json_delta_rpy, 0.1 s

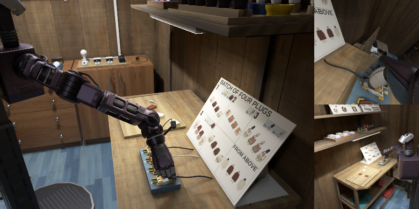R 226 -752 40, 24 -18 -96, -58 -81 1, 2, tips 12 30 105, 13 51 106, 6 37 57, -8 35 51, -18 33 46. Base. Camera -244 -1143 587, 65 63 -42, 69 -72 -2

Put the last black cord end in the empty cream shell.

{"arm": {"grip": 0.11, "thumb": {"thumb_x": 0.0, "thumb_y": -2.6, "thumb_z": -0.4}, "index": {"index_x": -0.5, "index_y": 2.2, "index_z": -0.4}, "middle": {"middle_x": 0.0, "middle_y": 0.0, "middle_z": 1.7}, "ring": {"ring_x": 0.0, "ring_y": 0.0, "ring_z": 1.0}}}
